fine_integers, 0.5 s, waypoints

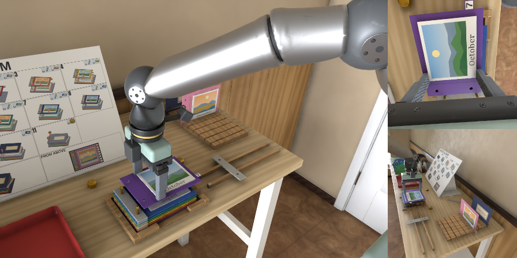R 510 418 64, 0 0 -100, -100 1 0, 87. Camera 51 685 536, 65 -54 -53, -61 -79 6
51022,41787,6363,22115,-22304,-10,8687

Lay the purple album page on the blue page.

49564,44293,8432,21990,-22203,2147,7691
